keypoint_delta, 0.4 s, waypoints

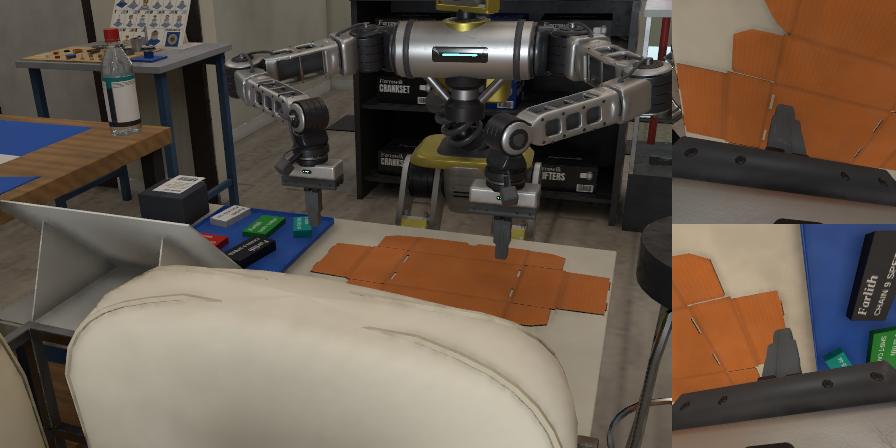R -64 544 1336, 0 100 0, -93 0 36, 0. L 265 544 1158, 0 100 0, -93 0 36, 0. Base. Camera 640, -2 38 92, 100 4 0

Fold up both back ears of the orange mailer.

R520550431500500498500500498 L560540450500500500500500500 B500500500
